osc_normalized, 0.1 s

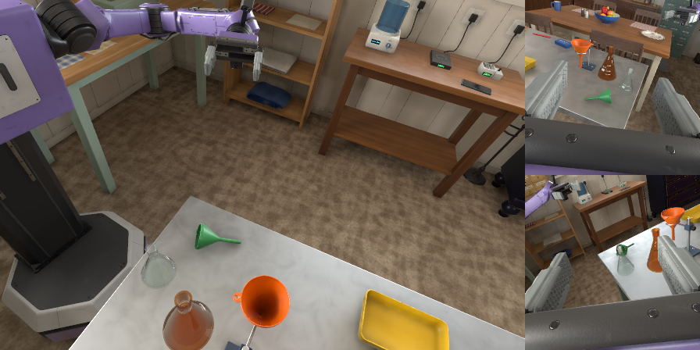R 499 -311 268, 27 96 -7, 96 -28 -10, 94. L 485 334 274, 46 -88 -8, -89 -46 -2, 94. Camera 805 -163 579, -26 64 -73, 86 50 13

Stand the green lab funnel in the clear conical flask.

[0.000, 0.000, 0.000, 0.000, 0.000, 0.000, -1.00, 0.022, -0.040, -0.011, 0.043, -0.009, -0.042, -1.00]
